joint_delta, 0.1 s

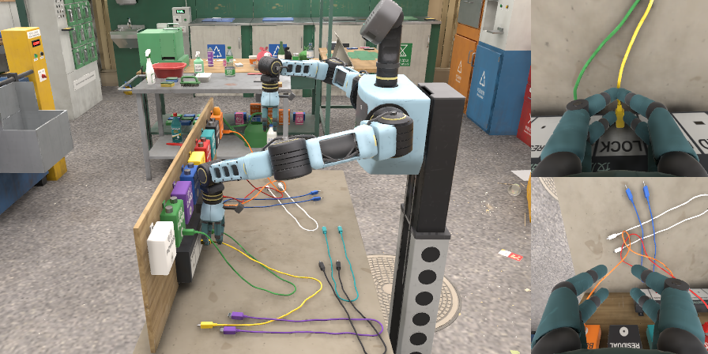R joints 95 78 -83 118 -84 100 130, 401 -326 1117, 1 0 -100, -1 100 0, 31, tips 19 -24 131, 19 23 131, -19 23 131, -19 -24 131. L joints 86 25 -110 70 -88 66 133, 556 149 908, 3 0 -100, 4 100 0, 0, tips 18 2 130, 19 -7 131, -19 -10 130, -19 12 130. Torso joints 782. Base. Camera 333 1379 1657, 5 -91 -40, -100 -5 -1

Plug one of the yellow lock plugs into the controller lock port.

R501502501503501500501501t500499500i500500500m500500500r500500500 L504510497521494498513500t500465469i500548448m500548451r500452452 B500500500
